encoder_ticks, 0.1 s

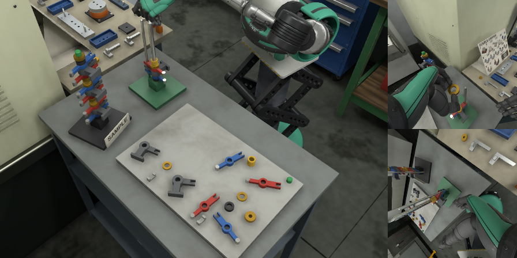R joints 0 76 30 119 122 -81 105, 404 -236 247, -2 99 -17, 40 -15 -90, 96, tips 15 -12 123, 21 106 124, 4 106 125, -13 107 122, -28 104 102. L joints 135 25 -95 94 98 -60 78, 505 -91 352, -3 -47 -88, -99 10 -2, 16, tips 17 -25 107, 17 -66 109, 6 -45 64, -11 -43 57, -22 -42 52. Torso joints 229. Base. Camera 918 925 1079, -31 -55 -77, -86 50 -1
2054,2916,2386,3404,3431,1125,3243,96,15,-12,123,21,106,124,4,106,125,-13,107,122,-28,104,102,3582,2333,969,3112,3158,1361,2940,16,17,-25,107,17,-66,109,6,-45,64,-11,-43,57,-22,-42,52,229,0,0,2048

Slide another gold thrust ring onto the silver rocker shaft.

2054,2916,2386,3404,3431,1125,3243,96,15,-12,123,21,106,124,4,106,125,-13,107,122,-28,104,102,3569,2345,959,3143,3133,1384,2965,0,17,-27,105,18,-60,106,6,-44,65,-11,-43,57,-21,-42,52,229,0,0,2048
